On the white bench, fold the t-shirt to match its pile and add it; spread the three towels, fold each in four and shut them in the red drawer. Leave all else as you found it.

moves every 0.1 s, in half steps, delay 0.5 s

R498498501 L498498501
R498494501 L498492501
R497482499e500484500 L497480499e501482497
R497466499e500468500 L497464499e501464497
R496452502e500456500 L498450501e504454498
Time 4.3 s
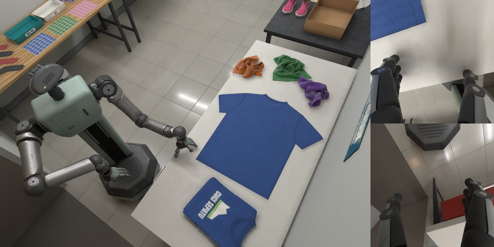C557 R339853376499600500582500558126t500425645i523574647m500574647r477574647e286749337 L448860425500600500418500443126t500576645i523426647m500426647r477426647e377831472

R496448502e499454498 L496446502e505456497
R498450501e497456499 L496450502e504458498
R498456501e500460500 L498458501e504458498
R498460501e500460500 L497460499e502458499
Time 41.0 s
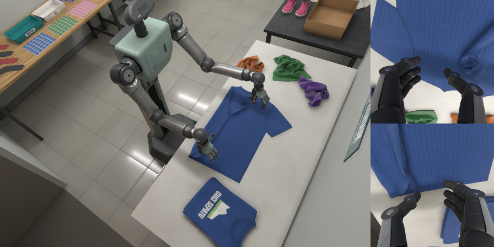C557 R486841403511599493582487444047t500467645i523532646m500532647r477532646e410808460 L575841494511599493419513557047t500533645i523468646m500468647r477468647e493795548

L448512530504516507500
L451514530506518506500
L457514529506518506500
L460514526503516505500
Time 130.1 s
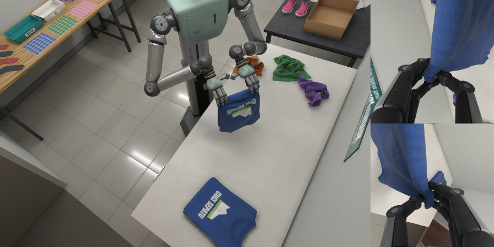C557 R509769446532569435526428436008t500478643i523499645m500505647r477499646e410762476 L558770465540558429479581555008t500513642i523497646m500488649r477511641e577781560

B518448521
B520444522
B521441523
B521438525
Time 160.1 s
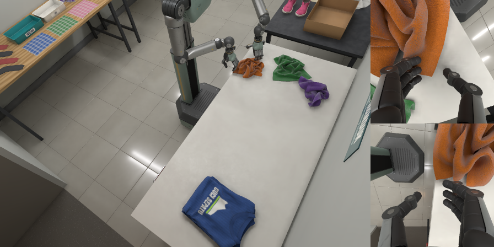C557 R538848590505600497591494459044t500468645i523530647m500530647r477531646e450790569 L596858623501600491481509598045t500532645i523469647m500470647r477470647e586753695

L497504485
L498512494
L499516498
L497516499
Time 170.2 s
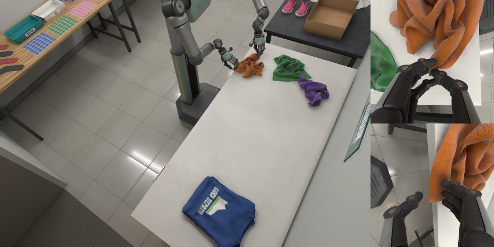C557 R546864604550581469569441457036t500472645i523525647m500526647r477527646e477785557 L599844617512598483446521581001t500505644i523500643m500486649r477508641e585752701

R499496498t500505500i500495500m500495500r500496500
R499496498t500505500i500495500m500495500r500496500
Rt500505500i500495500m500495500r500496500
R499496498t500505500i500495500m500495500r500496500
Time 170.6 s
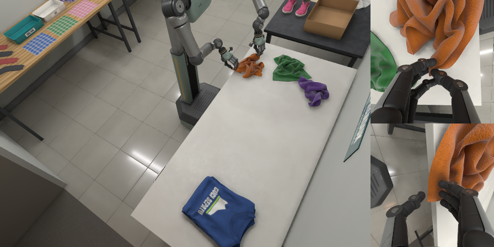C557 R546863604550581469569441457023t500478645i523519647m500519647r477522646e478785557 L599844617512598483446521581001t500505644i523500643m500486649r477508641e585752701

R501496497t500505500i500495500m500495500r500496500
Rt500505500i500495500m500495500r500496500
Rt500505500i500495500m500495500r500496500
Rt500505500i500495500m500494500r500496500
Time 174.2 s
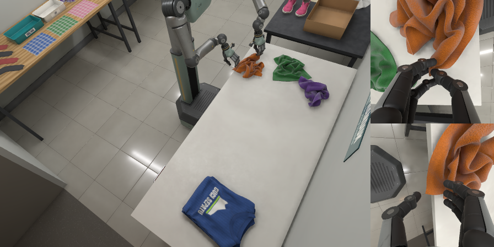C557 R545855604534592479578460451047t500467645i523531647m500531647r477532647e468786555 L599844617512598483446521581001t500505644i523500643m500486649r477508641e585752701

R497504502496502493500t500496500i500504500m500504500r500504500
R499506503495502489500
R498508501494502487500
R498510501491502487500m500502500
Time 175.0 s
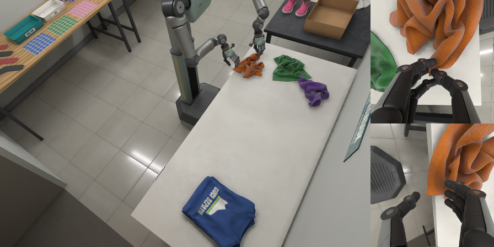C557 R545857605538590476575455451053t500464645i523535647m500534647r477535647e471786555 L599844617512598483446521581001t500505644i523500643m500486649r477508641e585752701

R502518496490502485500
R506516494491502487500
R506514494492502488500
R507514493493500490500
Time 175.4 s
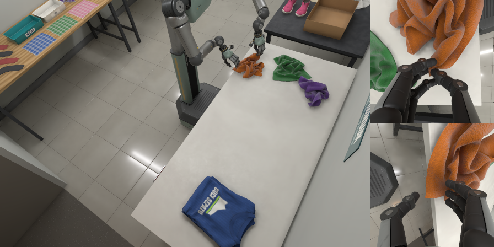C557 R546860604547583469569444454054t500463645i523535647m500535647r477535647e478784557 L599844616512598483446521581001t500505644i523500643m500486649r477508641e585752701

R509512492495500492500
R506506494
R501500497
hold
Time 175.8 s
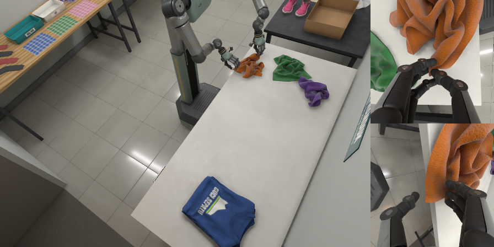C557 R548864603556574462561433458054t500463645i523535647m500535647r477535647e482784561 L599844617512598483446521581001t500505644i523500643m500486649r477508641e585752701

hold
R497500499
R497502499
R497502499
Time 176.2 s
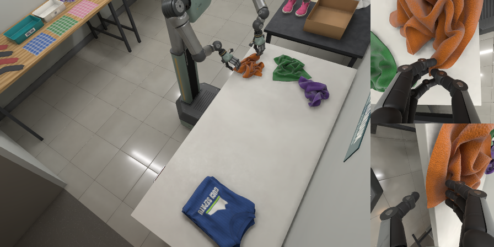C557 R549866602557572461559431459054t500463645i523535647m500535647r477535647e482784563 L599844616512598483446521581001t500505644i523500643m500486649r477508641e585752701

R497502499
R497504499
R497504499
R497504499
R498504501
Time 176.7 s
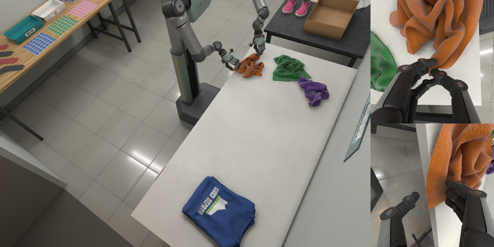C557 R549866602557572461559431459054t500463645i523535647m500535647r477535647e482784563 L599844616512598483446521581001t500505644i523500643m500486649r477508641e585752701

hold
R497502499
R497502499
hold
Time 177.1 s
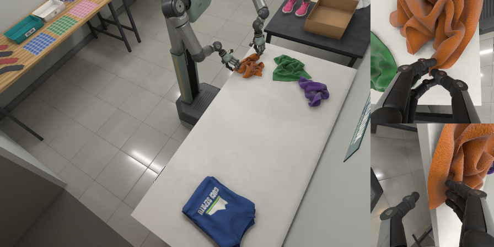C557 R549867602557572461559431459054t500463645i523535647m500535647r477536647e481785563 L599844617512598483446521581001t500505644i523500643m500486649r477508641e585752701

R497500499
Rr500498500
hold
R497500499
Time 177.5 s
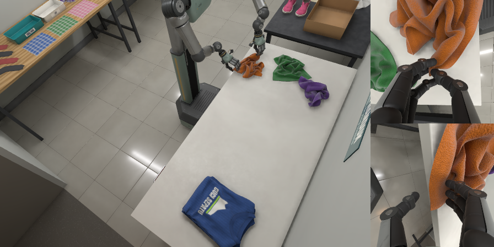C557 R549868602557572461559431459055t500463645i523535647m500536647r477537647e481785564 L599844617512598483446521581001t500505644i523500643m500486649r477508641e585752701

R494500502500500500500r500497500
R491500504
R487500506
R486500507r500496500
R486500507m500499499
R486500507
R486500507r500495499
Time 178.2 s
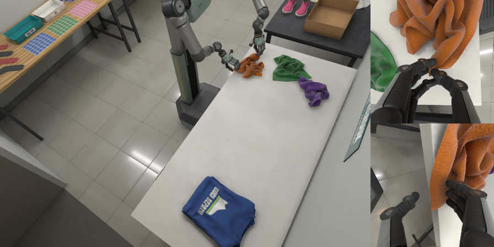C557 R548868603558572461559430459055t500463645i523536647m500536647r477537647e481785565 L599844616512598483446521581001t500505644i523500643m500486649r477508641e585752701

R487500506
R489500505
R491500504
hold
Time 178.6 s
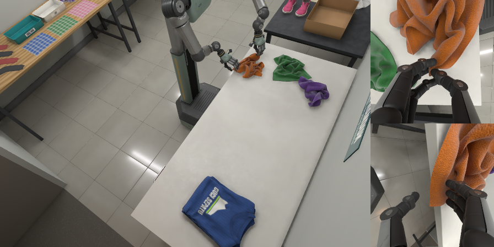C557 R546868604558572461559430459055t500463645i523536647m500536646r477537647e480785566 L599844617512598483446521581001t500505644i523500643m500486649r477508641e585752701

hold
Rr500495500
Rm500499501
Rt500504500i500496500m500497501
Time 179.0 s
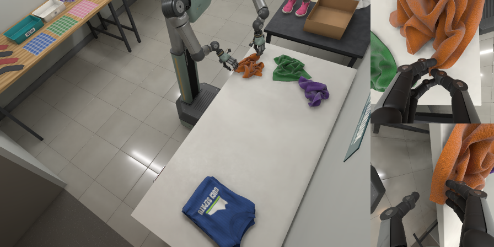C557 R544868605558572461559430459055t500463645i523536647m500536646r477536646e480786567 L599844617512598483446521581001t500505644i523500643m500486649r477508641e585752701

R499496498t500505500i500495500m500495501
R501494497t500505500i500495500m500495500e510496493
R502494496t500505500i500495500m500494500r500495500
R503492498t500505500i500495500m500494500r500495500
R502492496t500505500i500494500m500494500r500495500
R502492496t500506500i500494500m500494500r500495500
R502492496t500506500i500494500m500494500r500495500
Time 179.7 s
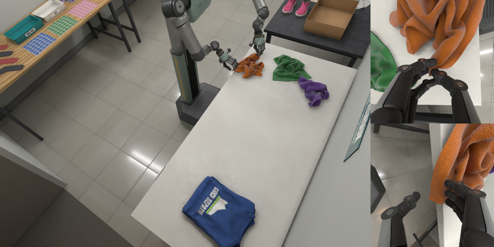C557 R545867605558572461559430459047t500467645i523532647m500532647r477534647e481785566 L599844617512598483446521581001t500505644i523500643m500486649r477508641e585752701

R502492496t500506500i500494500m500494500r500495500
R502492496t500506500i500494500m500494500r500495500
R502492496t500506500i500494500m500494500r500495500
R502492496t500506500i500494500m500494500r500495500
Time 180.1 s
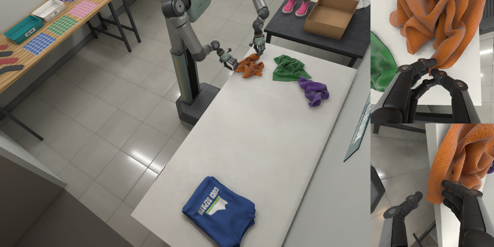C557 R546866604557572461559431459035t500473645i523526647m500526647r477529647e482785565 L599844616512598483446521581001t500505644i523500643m500486649r477508641e585752701

R502492496t500506500i500494500m500494500r500495500
R502492496t500506500i500494500m500494500r500495500
R501492497t500505500i500494500m500494500r500495500
Rt500505500i500494500m500494500r500495500
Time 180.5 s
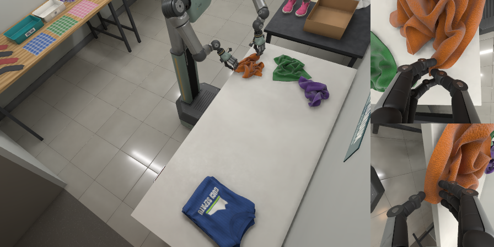C557 R547865604557572461559431459024t500478645i523520647m500520647r477524647e483784564 L599844616512598483446521581001t500505644i523500643m500486649r477508641e585752701

Rt500505500i500494500m500494500r500495500
Rt500505500i500494500m500494500r500495500
Rt500506500i500494500m500493500r500495500
Rt500506500i500493500m500493499r500495500
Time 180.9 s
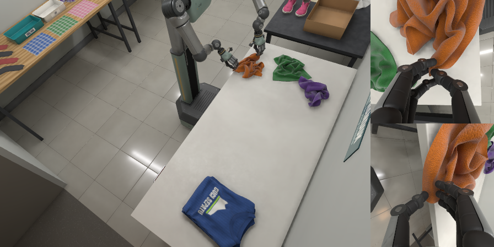C557 R548863603557572461559431459011t500485645i523513647m500513647r477518647e484784563 L599844617512598483446521581001t500505644i523500643m500486649r477508641e585752701

Rt500507499i500493499r500495500
Rt500503499m500496498r500495500
Rr500495500
Ri500496499r500494500
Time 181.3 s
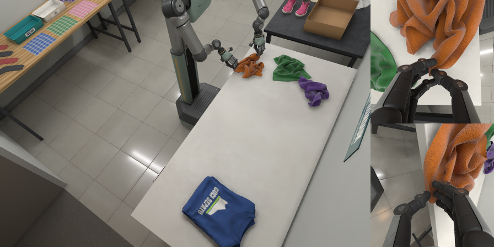C557 R548863603557572461559431459003t500488646i523507648m500509649r477512647e484784563 L599844617512598483446521581001t500505644i523500643m500486649r477508641e585752701

Rr500494500
Rr500494500
Rt500512495i500493497m500490496r500495497
R497502499t500521489i500489494m500486493r500490494
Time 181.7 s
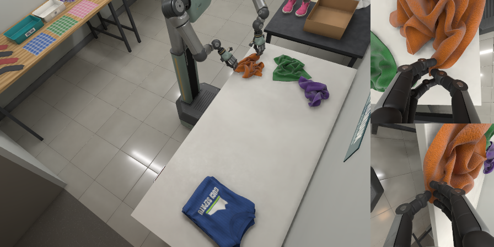C557 R548863603558572461559431459003t500489646i523504648m500509649r477507647e484784563 L599844617512598483446521581001t500505644i523500643m500486649r477508641e585752701

Rt500527484i500485492m500482491r500487492
Rt500526485i500488494
Rm500480492r500494497
hold
Ri500494497r500499500
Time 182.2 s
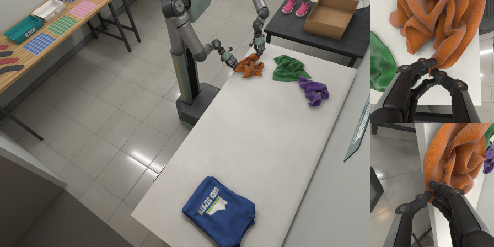C557 R548863603558572461559431459001t500492645i523498645m500510648r477500645e484784563 L599844617512598483446521581001t500505644i523500643m500486649r477508641e585752701

R498496497
R501486490502496499500 L498498501497500499500
R502476484502494496500t500522487 L500496500496500498500
R504470481502494496500 L500494500493500497500
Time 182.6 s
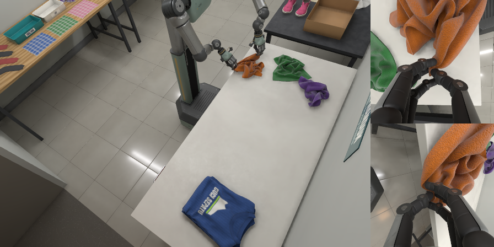C557 R548863603557572461559431459000t500494644i523495644m500512649r477492641e484784563 L599844617512598483446521581001t500505644i523500643m500486649r477508641e585752701

R504466481502494496500 L500492500493500497500
R504464476504492495500i500494497 L501492502492498496500
R505460475504492495500m500477490e511478447 L500490500492498496500
R506458472504492495500m500476490e510476446 L500488500492500496500
R507456471504490495500e503474443 L502484499491500494500
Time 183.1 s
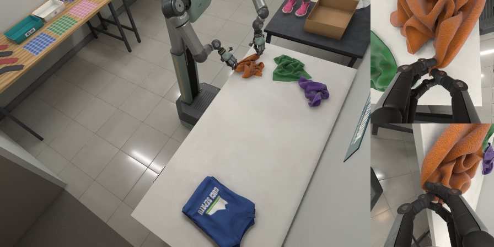C557 R548860601560572464559430460000t500496644i523494644m500513649r477492641e485782557 L599844616513597481446524581001t500505644i523500643m500486649r477508641e584752703

R506454470504490495500e496474438 L503482498490498495500
R507448467506490494500e492470433 L503478498490498495500
R508446464506488494500e484466429 L502478496488500493500
R509446463504490492500e482464433 L502474496488498493500
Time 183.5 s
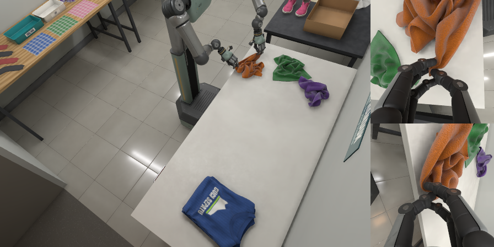C557 R550852596564571469559430461000t500499643i523492643m500514650r477492641e487778547 L600842617516596475446529579001t500505644i523500643m500486649r477508641e583750707

R510444460501494494500e487466444 L504468495487498492500
R510442460499498496500e478478459 L503462491486498490500
R511442459498500494500e474482464 L505454490486498490500
R512440456498500494500t500513492r500499500e482474462 L505444485485498488500
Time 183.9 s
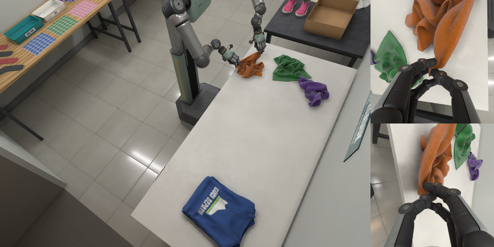C557 R552840588569569478560429463000t500499643i523493643m500514650r477492641e486771533 L601838616521592467447539576001t500505644i523500643m500486649r477508641e582748713

R514438455498500494500e490466459 L505438482485498488500
R514436452t500513492e489460457 L503432479485498488500
R513436451497500495500 L506424477485498488500
R513436451497500495500 L505424475485498488500
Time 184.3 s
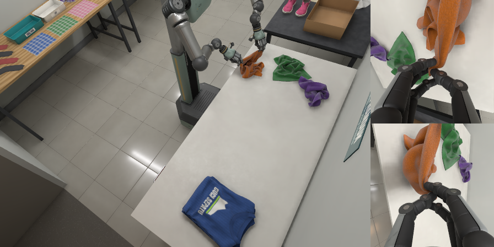C557 R556828580572567480558427464000t500503640i523493643m500513650r477492641e482765523 L602830614527587459449549571001t500505644i523499643m500486649r477508641e581745718

R512432449498500494500 L505424475484496487500
R510430450498502494500e464456456 L504426473484496487500
R509430451495502492500 L504428473484496487500
R509430451492504488500m500476490 L506428472483496485500
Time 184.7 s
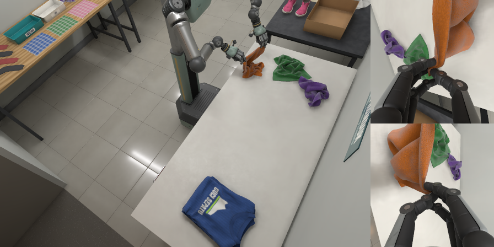C557 R560814570574564479555424465000t500503640i523493643m500513650r477492641e479758514 L603815609534579450453561564001t500505643i523499643m500486649r477508641e580741722

R509430451492504488500 L506430470482496483500
R509430451492504488500 L505430468482496483500
R508430450492506488500e484462475 L503430465483496485500e504508488
R506432451492506488500e482460476 L501430466483494485500e506512484
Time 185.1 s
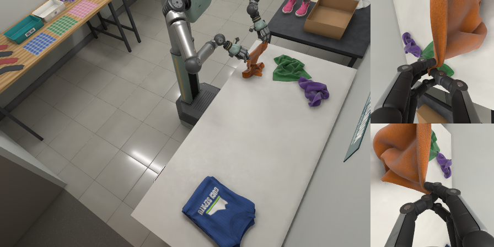C557 R563801561577560478552422466000t500503641i523493644m500513650r477491641e473749505 L604801604541571443457571556001t500504643i523499643m500486649r477508641e580738724

R506432451492504488500m500476489e470462476 L503432465483494485500
R506432451492504488500e464464478 L505432463483496485500
R504434452493506490500 L505432463483496485500
R505436453492506491500 L503434465486494485500
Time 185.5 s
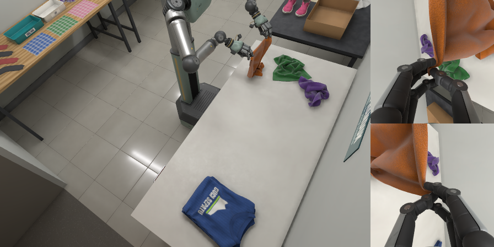C557 R566784549581551472543415469000t500503641i523493644m500513650r477491641e471742500 L605784596551556435464583543001t500504643i523498644m500486649r477508641e580740723

R506438455492508491500 L504438466490492488500
R506442458491510494500 L504440466493492493500
R507446460491514497500e521466491 L504444466498490497500
R508446461491514497500e543444489 L505444468501488497500e521518434
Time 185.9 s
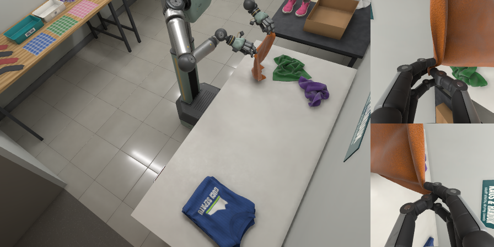C557 R568771540584544468536411472000t500503641i523493643m500513650r477491641e464734496 L606771588557544430471590533001t500504643i523498644m500485649r477508641e581744718

R508450464491514497500e546430489 L506446470502490499500e516522432
R506452465491514497500e536432493 L506448470502490499500e504528433
R504452466491514497500e527444497 L505450471502490499500
R501458468493514497500r500499500e518462498 L501456473502490499500
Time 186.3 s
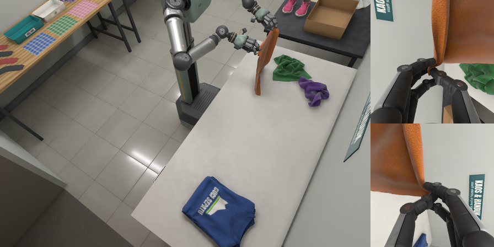C557 R571756530583536459528407475000t500503641i523492643m500513650r477491641e463728494 L606756580564535432475594525001t500504643i523498644m500485649r477508641e583750707

R502460470493512497500e512470500 L501456473502492499500e506516432
R502464475492512498500e507480500 L502460475502492499500e501514435
R504470476492510498500t500514491e506486501 L503468479500492500500e502506444
R503470479493508497500e506490501 L504466481500494500500e506496451
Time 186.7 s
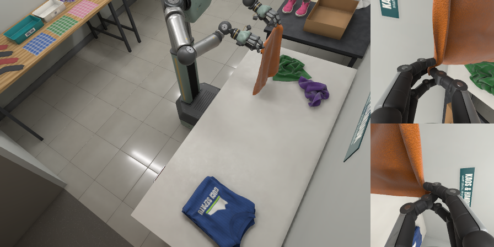C557 R573746522580531449523405479000t500503641i523491643m500513650r477491641e471714492 L608746573569535437473594524001t500504643i523498644m500485649r477508641e585755693

R503474486496508498500t500512492e507494500 L500470481502494499500e505494453
R501478490496506498500t500512492m500476490r500499500e506496501 L497476485e505492463
R499488496t500490505i500516506m500491497r500513506e506502501 L498486494
Rt500491504e504506502
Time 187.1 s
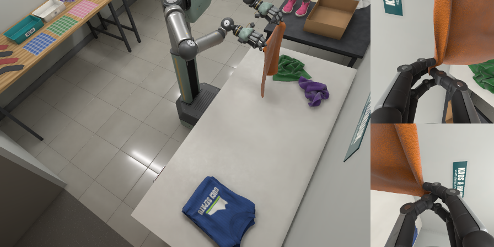C557 R574738516577527442520404482000t500505640i523489641m500511650r477491641e472708492 L608739568572536441472593523001t500504643i523499643m500485649r477508641e586757680

hold
Ri500506502
Rm500494497
Rr500501500
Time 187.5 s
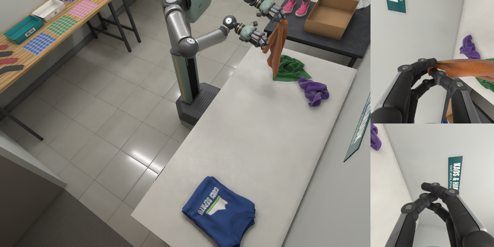C557 R575733512574524438518403484000t500503641i523488641m500513650r477491641e473706492 L609733564574536444472593522001t500504643i523500643m500485649r477508641e587755673

R495500508 L498498504
R497502509m500495498 L499498506
Rt500501500
hold
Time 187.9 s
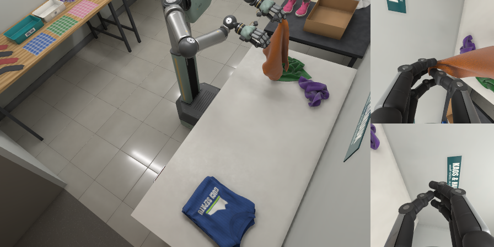C557 R575733512574524438518403484000t500494645i523503647m500509649r477503647e473705492 L609733564574536443472593522001t500504643i523500643m500485649r477508641e588755673

hold
hold
hold
R496498505
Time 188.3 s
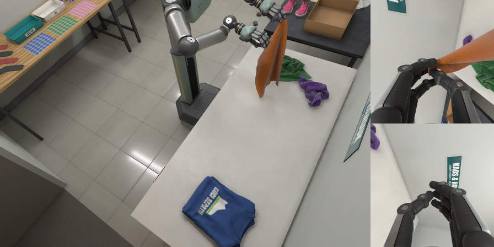C557 R575733513575524438518403484000t500494645i523504647m500508649r477503647e473704492 L609733564574536443472593522001t500504643i523500643m500485649r477508641e587755674

hold
hold
Rm500496498
hold
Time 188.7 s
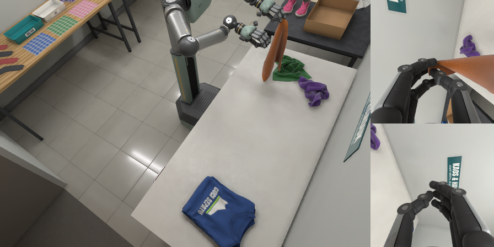C557 R575733513574524438518403484000t500494645i523504647m500508649r477504647e473704492 L609733564574536443472593522001t500504643i523500643m500485649r477508641e587755674

hold
hold
hold
hold
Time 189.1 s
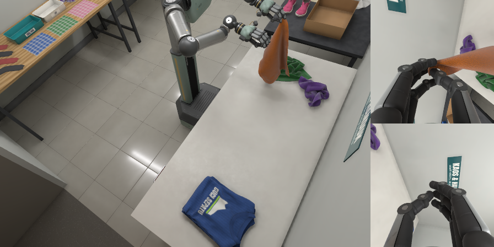C557 R575733513574524438518403484000t500494645i523504647m500508649r477504647e473704492 L609733564574536443472593522001t500504643i523500643m500485649r477508641e587755674

hold
hold
hold
hold
